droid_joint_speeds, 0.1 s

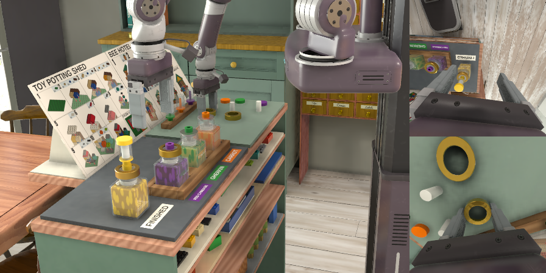R joints 32 72 16 71 0 22 -6, 434 -424 887, 0 0 -100, 46 89 0, 56. L joints 30 25 20 95 0 40 -50, 414 392 1155, 1 0 -100, 34 94 0, 94. Torso joints 907. Base. Camera 120 1490 1534, 16 -92 -36, -99 -15 -4

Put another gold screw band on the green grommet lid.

[-0.06, -0.34, 0.07, 0.29, 0.00, -0.02, 0.06, 0.53, 0.00, 0.00, 0.00, 0.00, 0.00, 0.00, 0.00, 0.00, 0.000, 0.000, 0.000, 0.00]
